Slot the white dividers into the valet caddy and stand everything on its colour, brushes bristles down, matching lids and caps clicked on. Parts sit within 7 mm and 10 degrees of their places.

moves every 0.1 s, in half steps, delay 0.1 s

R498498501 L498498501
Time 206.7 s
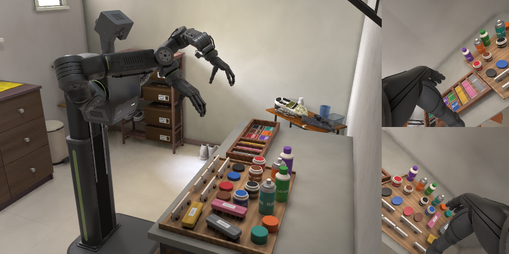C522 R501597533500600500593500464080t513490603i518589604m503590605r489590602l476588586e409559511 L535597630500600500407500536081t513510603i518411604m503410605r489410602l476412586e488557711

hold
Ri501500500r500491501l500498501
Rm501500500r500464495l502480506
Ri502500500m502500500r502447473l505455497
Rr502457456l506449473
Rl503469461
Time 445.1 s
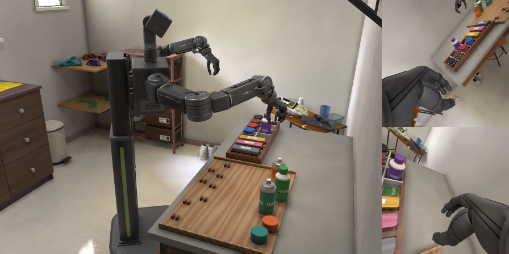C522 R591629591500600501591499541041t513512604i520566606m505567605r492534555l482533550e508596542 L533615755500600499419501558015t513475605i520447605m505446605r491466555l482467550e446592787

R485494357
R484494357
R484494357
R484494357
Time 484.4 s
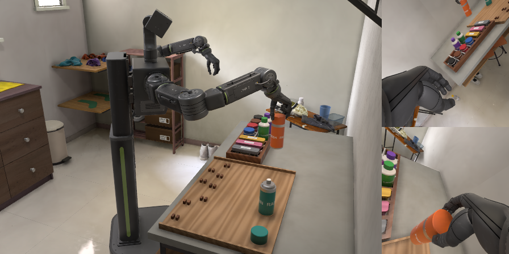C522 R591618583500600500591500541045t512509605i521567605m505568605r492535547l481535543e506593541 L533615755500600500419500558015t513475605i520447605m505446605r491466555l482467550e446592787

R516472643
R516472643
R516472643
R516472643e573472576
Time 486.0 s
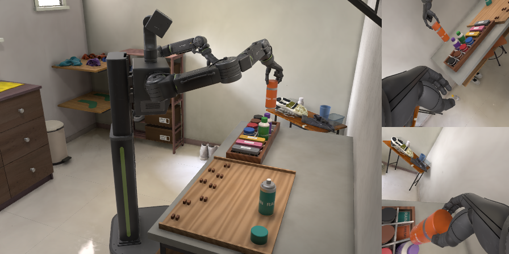C522 R604609672500600500591500541045t513509605i521567605m505567605r492536547l481535543e540577601 L533615755500600499419501558015t513475605i520447605m505446605r491466555l482467550e446593787

R504606531
R501614511
R498604501
R496584497
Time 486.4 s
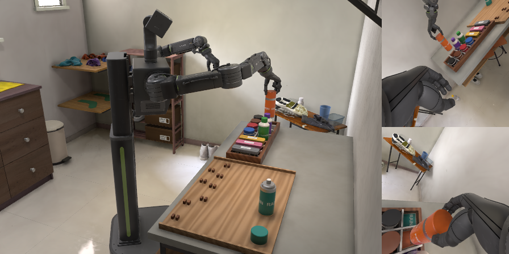C522 R604624677500600500591500541045t513509605i521567605m505567605r492536547l481535543e542583603 L533615755500600500419501558015t513475605i520447605m505446605r491466555l482467550e446593787

R496554497
R496528497
hold
R496502497
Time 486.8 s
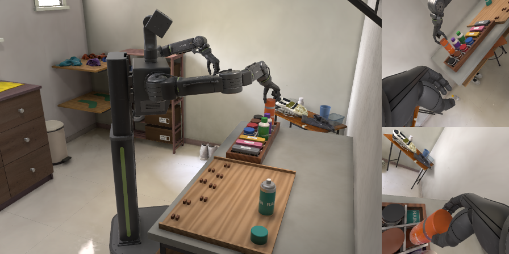C522 R604633677500600500591500541045t513509605i521567605m505567605r492536547l481535543e542589602 L533615755500600499419501558015t513475605i520447605m505446605r491466555l482467550e446593787

hold
hold
hold
hold
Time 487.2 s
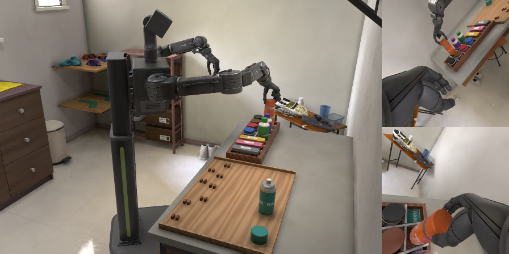C522 R604634677500600500591500541045t513509605i521567605m505567605r492536547l481535543e542589602 L533615755500600499419501558015t513475605i520447605m505446605r491466555l482467550e446593787

R498498496
R497496495
hold
hold
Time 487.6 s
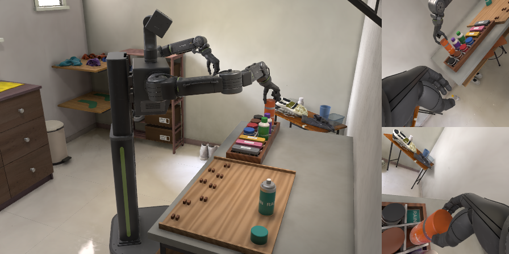C522 R604634676500600500591500541045t513509605i521567605m505567605r492536547l481535543e542589602 L533615755500600499419501558015t513475605i520447605m505446605r491466555l482467550e446593787

R498498496
hold
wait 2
R499510498502500499500
R499522498503500501500
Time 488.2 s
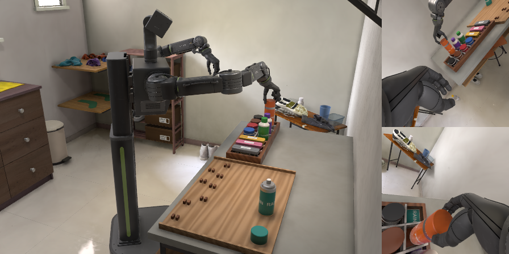C522 R604634676500600500591500541045t513509605i521567605m505567605r492536547l481535543e542590602 L533615755500600499419501558015t513475605i520447605m505446605r491466555l482467550e446593787

R499536498
R499544498
R499546498
R497544499e500516504
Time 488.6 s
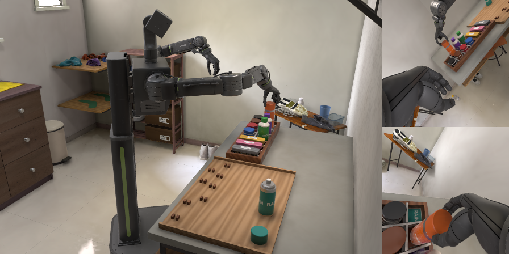C522 R605640676500600501591500541045t513509605i521567605m505567605r492536547l481535543e543593602 L533615755500600499419501558015t513475605i520447605m505446605r491466555l482467550e446593787

R496534497
R496524497t501519498i498490499m500492499
Rt500506500i499497500m500497500
Rt500499500i500501500m500501500
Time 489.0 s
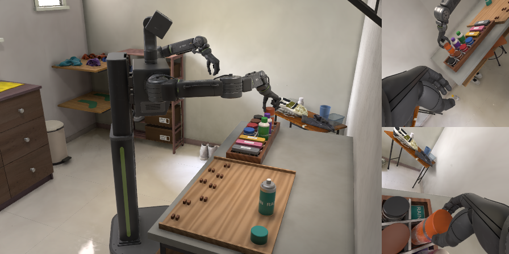C522 R604645676500600501591500541046t513509605i520567605m505568605r492536547l481535543e543595602 L533615755500600499419501558015t513475605i520447605m505446605r491466555l482467550e446593787

Rt500499500
R499500498t500499500i500502500m500502500
Rt500498500i500502500m500502500
Rt500495500i500507500m500506500r500499501l500500501
Rt500494500i500507500m500507500r500500503l500500502
